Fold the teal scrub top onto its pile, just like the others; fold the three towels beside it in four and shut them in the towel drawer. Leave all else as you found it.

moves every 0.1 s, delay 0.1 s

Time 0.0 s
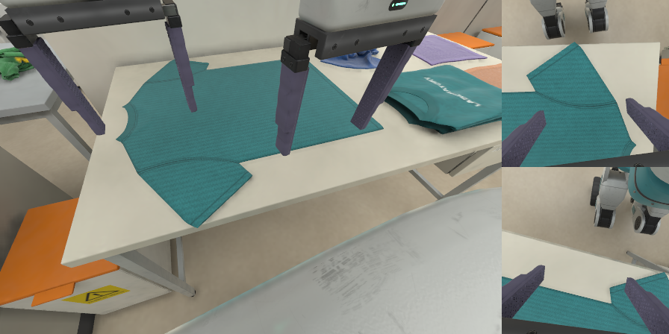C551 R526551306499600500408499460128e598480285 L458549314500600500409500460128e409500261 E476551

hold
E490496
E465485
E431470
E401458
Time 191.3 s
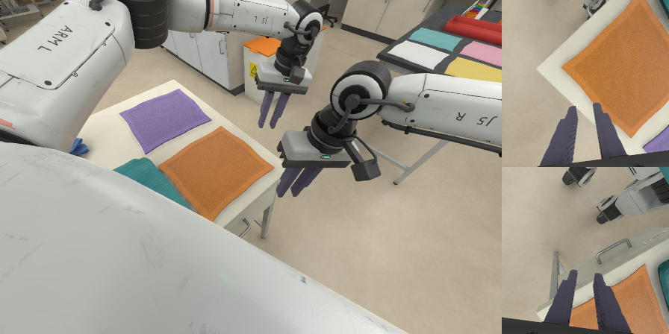C554 R520604305478598497404478484026e592527265 L510604363479598496404478485026e456521330 E529554

B500500425
B500500429
B500500434
B500500440
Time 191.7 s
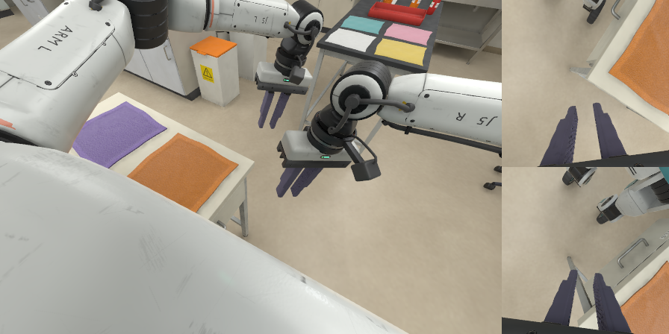C554 R519604305478598497404478484026e593527262 L510604363478598496404478485026e460521331 E529554

R499500500 B500500446
L499500501 B500500453
B500500461
B500500469
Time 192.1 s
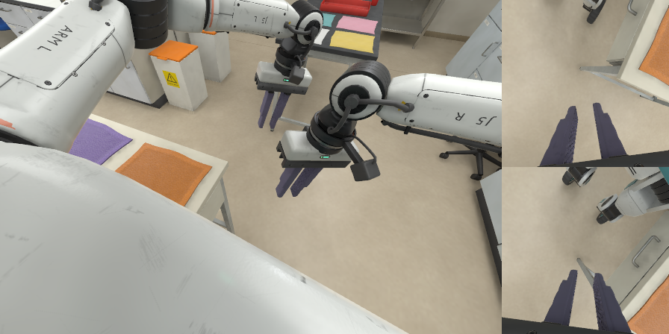C554 R519604305478598497404478484026e593527262 L510604363478598496404478485026e460521331 E529554

L499500500 B500500478
B500500487
R499500501 L498500500 B501500496
B508500500
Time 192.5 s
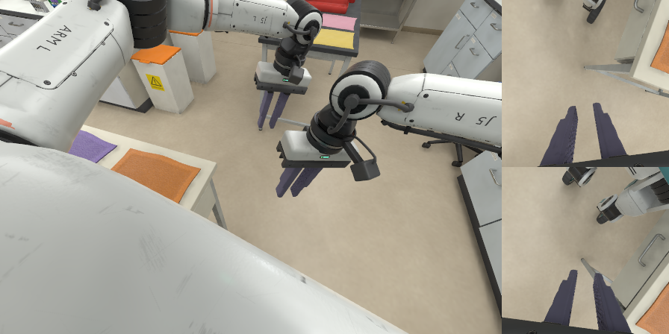C554 R519604305478598497404478484026e593527262 L510604363479598497404478485026e459521331 E529554

L500500501 B520500501
B532500500
B543500499
B552500499
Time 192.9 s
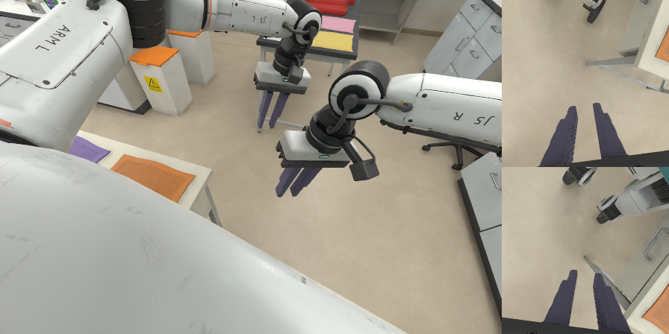C554 R519604305479598497404478484026e592527260 L510603363479598497404479484026e458521329 E529554

B558500500
B562500500
B564500500
B563500500
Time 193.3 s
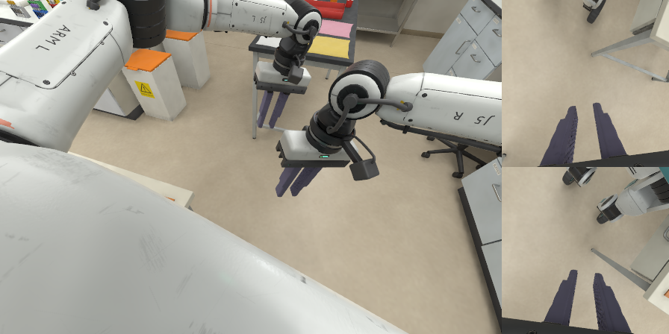C554 R519604305479598497404478484026e591527259 L510604363479598497404479485026e457521328 E529554

B560500500
B554500500
B546500500
B537500500
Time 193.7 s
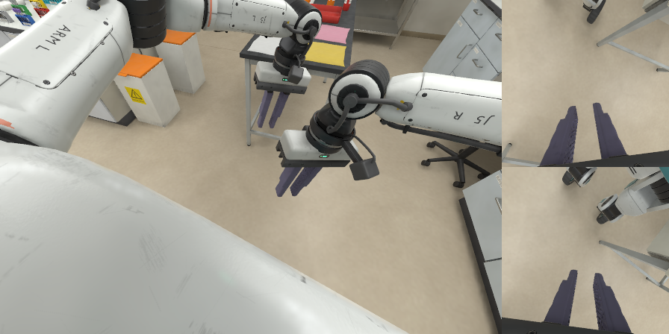C554 R519604305478598496404478484026e591527260 L509604363479598496404478485026e458521329 E529554

B526500500
B513500500
B503500501
B499500506
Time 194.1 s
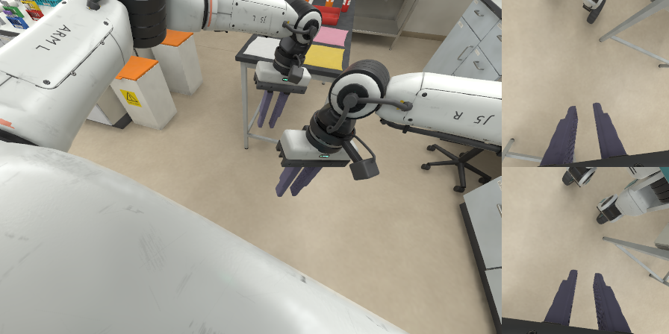C554 R519604305478598496404478484026e592527262 L509604363479598496404478485026e459521331 E529554

B500500512
B501500518
B501500524
R499500500 L499500500500499500500 B501500531
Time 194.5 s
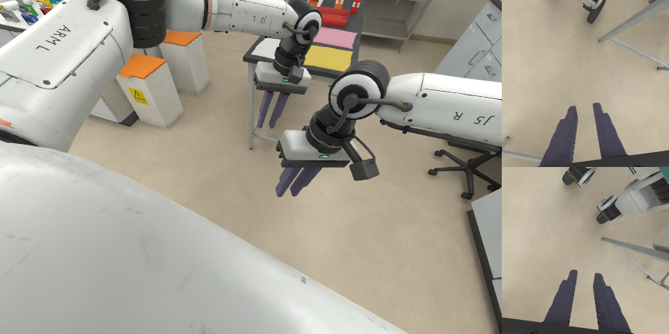C554 R519604305479598496404478484026e593527261 L509604363479598496404478485026e460521331 E529554

B502500537
L499500500 B502500542
R500500500500499500500 B502500547
B501500552
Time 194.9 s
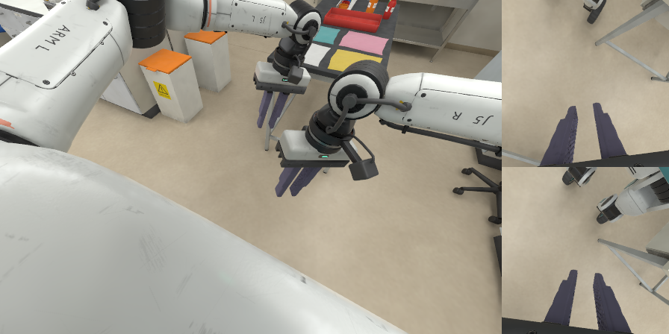C554 R519604305479598496404478484026e593527260 L509604363479598496404478484026e461521332 E529554

L499500500 B501500557
L499500500 B502500562
B502500566
B502500570
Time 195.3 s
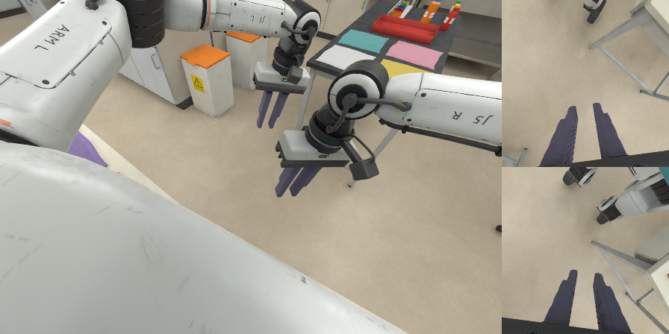C554 R519604305479598496404478483026e594527260 L509604363479598496404478484026e461521332 E529554

R499500500 B502500573
B502500576
B503500578
L499500500 B503501581
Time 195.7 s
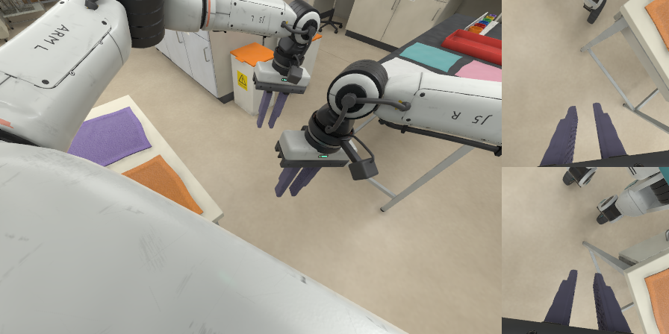C554 R519604305479598496404478483026e592527262 L509604363479598496404479484026e459521331 E529554

B502501582
B502500583
B502500584
B503500585
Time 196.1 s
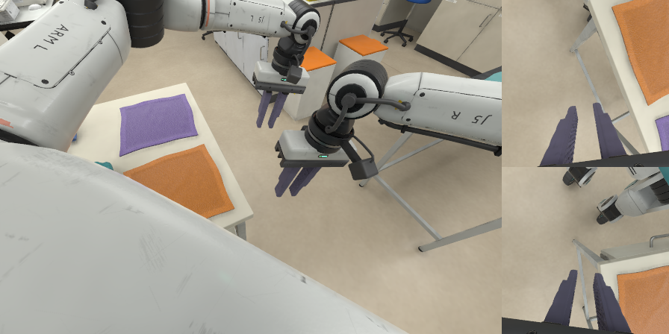C554 R519604305479598496404478483026e594527259 L509604363479598496404479484026e462521332 E529554

B503500584
B503500583
B502500582
B502500581
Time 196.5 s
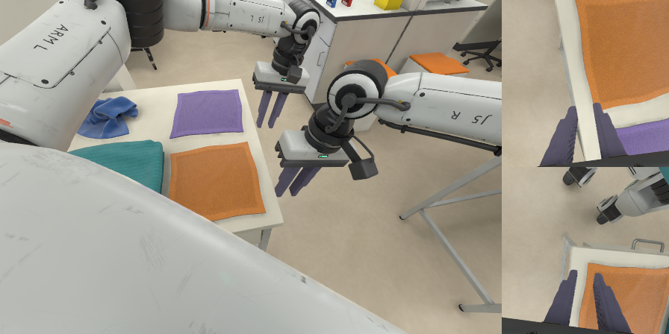C554 R519604305479598496404478483026e594527259 L509604363479598496404479484026e462521332 E529554

B502500579
B502500576
B502500573
B502501569
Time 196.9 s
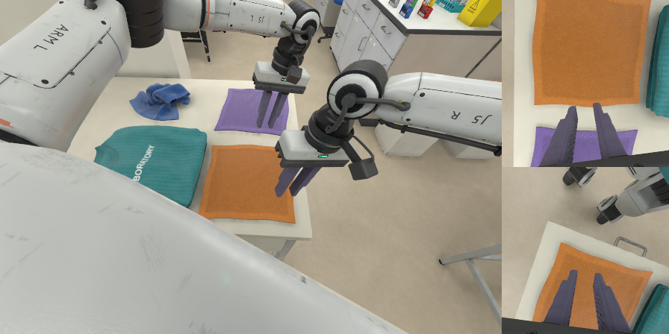C554 R519604305479598496404478483026e593527259 L509604363479598496404479484026e461521332 E529554

B502501565
B502500561
L501500500 B502499557
R501500500 B502500553
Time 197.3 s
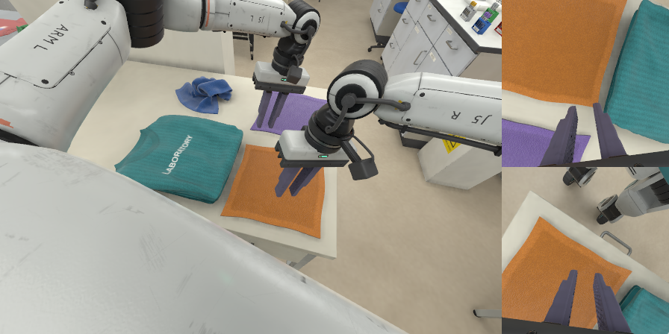C554 R519604305479598496404478483026e592527262 L509604363479598496404479484026e459521331 E529554

B501500548
L500500500 B501500542
B501500536
B501500530
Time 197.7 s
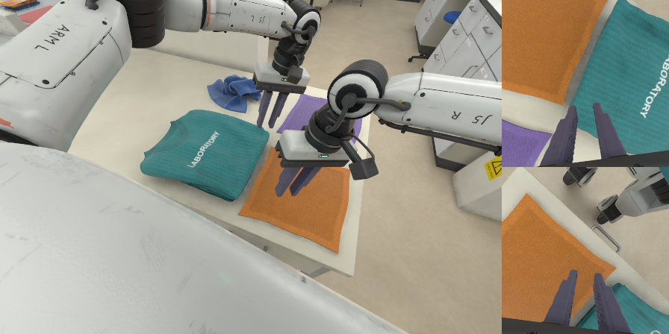C554 R519604305479598496404478483026e593527261 L509604363479598496404479484026e460521332 E529554

B501500524
B501500518
R501500499 L502500500 B500500512
hold
